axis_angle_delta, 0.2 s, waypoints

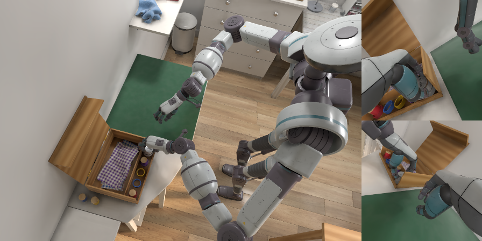R 633 75 89, 20 22 -96, 68 67 29, 17, tips 22 39 153, 30 77 155, 5 76 155. L 651 253 59, 31 2 -95, -94 -9 -32, 37, tips 22 -29 153, 30 -86 155, 6 -86 155. Base. Camera 440 741 1328, 7 -49 -87, -95 -29 9

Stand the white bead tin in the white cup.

right position: 0.0 0.0 0.0; gripper: 1.7; thumb: 0.0 0.0 0.0; index: 0.0 0.0 0.0; middle: 0.0 0.0 0.0
left position: 0.0 0.0 -0.4; gripper: 2.2; thumb: 0.1 -0.9 -0.2; index: 0.0 0.6 -0.1; middle: 0.0 0.4 -0.1
base: 0.0 0.0 0.0
